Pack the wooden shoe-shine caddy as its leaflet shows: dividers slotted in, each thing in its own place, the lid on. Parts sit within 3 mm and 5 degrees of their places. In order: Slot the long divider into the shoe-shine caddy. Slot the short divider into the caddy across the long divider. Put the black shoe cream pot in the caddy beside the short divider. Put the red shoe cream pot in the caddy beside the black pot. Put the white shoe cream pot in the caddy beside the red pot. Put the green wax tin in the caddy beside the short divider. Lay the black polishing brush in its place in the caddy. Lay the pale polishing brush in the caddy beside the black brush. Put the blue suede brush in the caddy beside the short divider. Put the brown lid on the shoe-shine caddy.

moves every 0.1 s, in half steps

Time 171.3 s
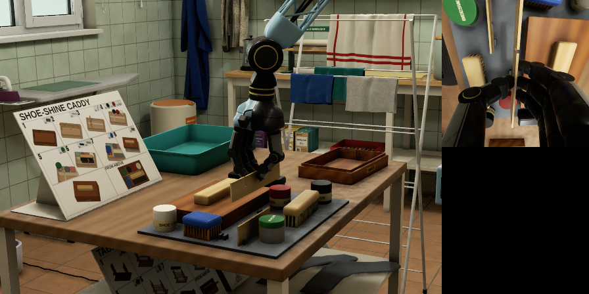C513 R522607652493600504414492551000t500488675i530509677m500509677r470509678e608455645

R570500614501502498500
R570502614501504498500
R570500614
R572500615500504500500
R570498614
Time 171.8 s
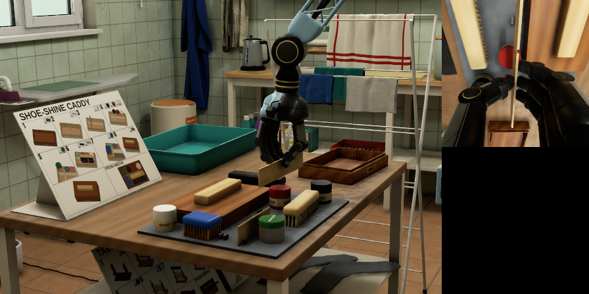C513 R540607681493600504415492553000t500488675i530509677m500509677r470509678e619453654

R571500612501504498500
R571500612
R570500614501504498500
R572500615
R570500614502504501500
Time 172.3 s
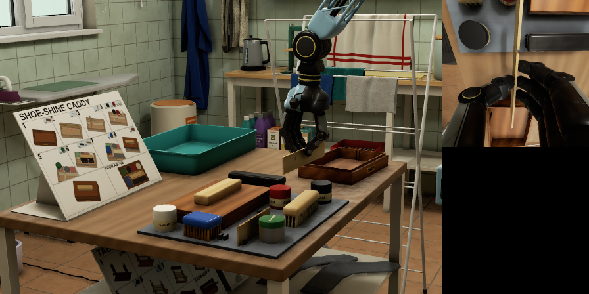C513 R558607710494600503417493555000t500488675i530509677m500509677r470509678e627453664

R570500614
R570498614503504499500e533512550
R570500614e533514552
R570500614500504500500e531516551
R571500612
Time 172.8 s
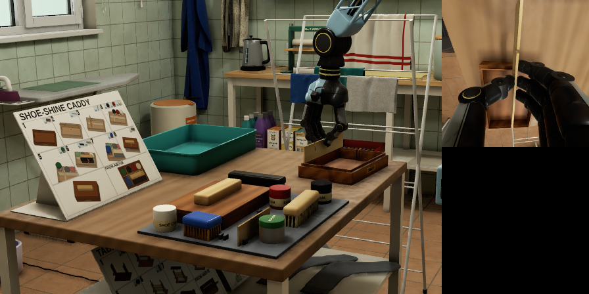C513 R575607739493600504418492557000t500488675i530509677m500509677r470509678e636456677

R569506610
R566516606503502499500
R555524590
R539526565
R523520536
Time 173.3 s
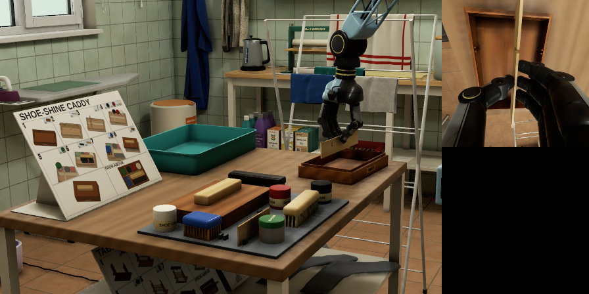C513 R590611763494600504419492558000t500488675i530509677m500509677r470509678e641462690

hold
R501500503
hold
hold
R497508501500500506500
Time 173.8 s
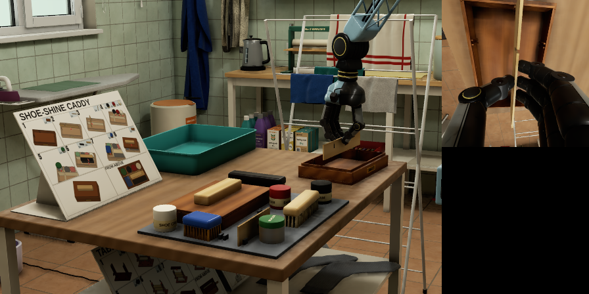C513 R591613765494600505419492558000t500488675i530509677m500509677r470509678e641463691

R495514502498498512500
R499516502
R499514502
R499512497
R501508498
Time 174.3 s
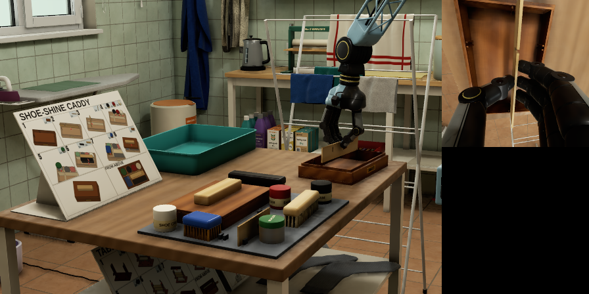C513 R590616765488599504419488558000t500488675i530509677m500509677r470509678e643465695

R504504499
R505500498499500502500
R503502497
R503502499
R500504500
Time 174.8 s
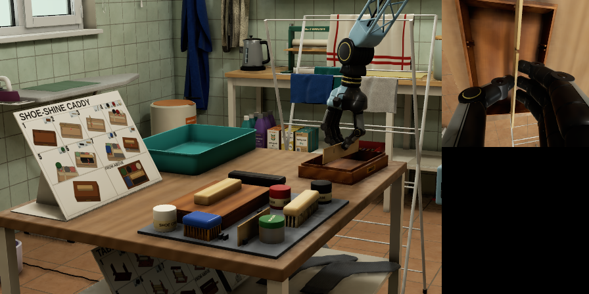C513 R591617765488599504419488558000t500488675i530509677m500509677r470509678e644465695

R502506501
R502508501
R500508500
R497506503
R494502504
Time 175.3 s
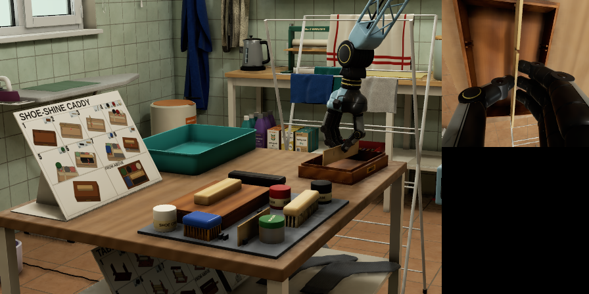C513 R591618765488599504419488558000t500488675i530509677m500509677r470509678e644466696

hold
R497502501
R501504498
R501506496
hold
